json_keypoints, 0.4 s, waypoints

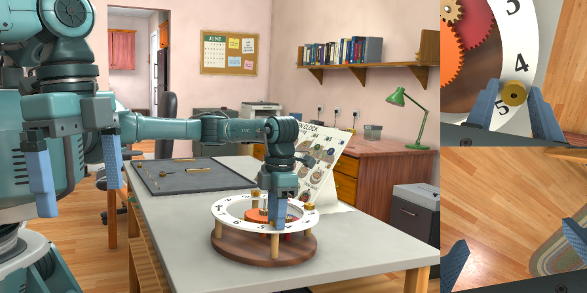R 363 -199 283, 12 0 -99, 0 100 0, 110. L 508 260 109, 0 0 -100, 56 -83 0, 35. Base. Camera 677 -566 424, -35 92 -17, 93 36 3
{"right": {"points": [348.6, -199.6, 401.8, 363.5, -264.3, 282.5, 363.3, -134.3, 282.9]}, "left": {"points": [507.9, 260.0, 228.8, 523.6, 236.8, 108.9, 492.5, 282.3, 108.7]}, "base": [0.0, 0.0, 0.000]}

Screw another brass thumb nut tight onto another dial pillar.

{"left": {"points": [508.7, 259.5, 228.8, 517.9, 255.9, 108.8, 498.5, 263.3, 108.9]}, "base": [-0.1, 0.1, 0.000]}
